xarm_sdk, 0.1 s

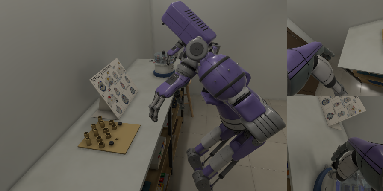R 174 -688 144, 11 -22 -97, 91 41 1, 31, tips 16 26 124, 24 68 126, 11 77 127, -10 40 66. L 329 402 340, 0 0 -100, -92 -39 0, 96, tips 15 12 123, 21 -106 124, 4 -106 125, -13 -107 122. Base. Camera 394 1044 731, 2 -89 -45, -100 2 -7
right.set_servo_cartesian([174.5, -688.3, 143.7, 179.5, 14.4, 113.8])
right.set_gripper_position(273)
right.move_thumb(15.7, 26.5, 124.2)
right.move_index(23.8, 68.1, 125.5)
right.move_middle(10.6, 76.5, 126.8)
right.move_ring(-9.9, 40.4, 66.1)
left.set_servo_cartesian([328.8, 401.8, 340.3, -180.0, -0.2, -67.1])
left.set_gripper_position(850)
left.move_thumb(15.1, 12.0, 123.1)
left.move_index(21.1, -105.7, 124.2)
left.move_middle(4.0, -106.2, 125.3)
left.move_ring(-12.5, -106.9, 121.5)
base.move(0.0, 0.0, 0.0)

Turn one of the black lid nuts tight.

right.set_servo_cartesian([208.1, -702.8, 140.7, 180.0, 14.7, 113.2])
right.set_gripper_position(239)
right.move_thumb(14.7, 25.7, 124.4)
right.move_index(23.8, 67.9, 125.5)
right.move_middle(6.7, 68.1, 125.5)
right.move_ring(-9.9, 40.4, 66.2)
left.set_servo_cartesian([330.2, 399.9, 340.4, -180.0, 0.0, -67.1])
base.move(-0.1, 0.3, 0.0)
